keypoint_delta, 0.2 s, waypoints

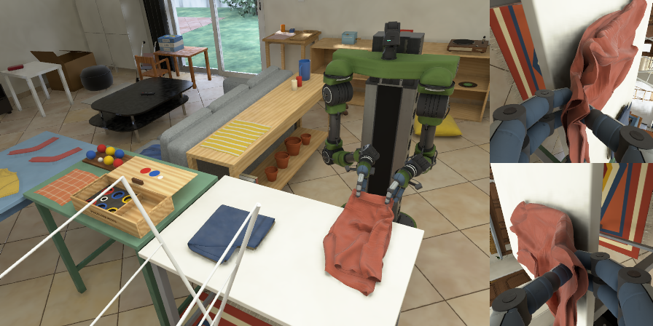R 409 1008 1314, -34 61 -71, 27 79 55, 0, tips 0 -6 146, 12 10 148, -12 11 148. L 515 1005 1244, -61 63 -49, -49 -78 -40, 0, tips 0 8 145, 12 -7 147, -12 -6 147. Base. Camera 1852, -5 52 85, 100 9 0

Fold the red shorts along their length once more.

R499494500501499501501499501t500532479i500473486m500474486 L500493500t500470481i500524487m500526485 B500500500
